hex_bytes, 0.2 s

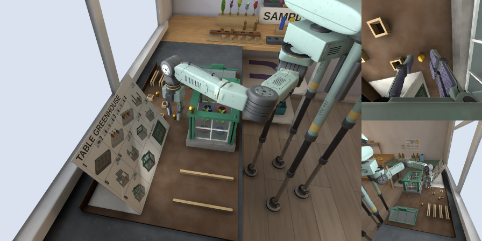R -45 702 784, 0 100 0, 90 0 -44, 40. Base. Camera 750, -2 69 72, 100 2 0

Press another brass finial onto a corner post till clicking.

7FD80185B800800800AB1800800800
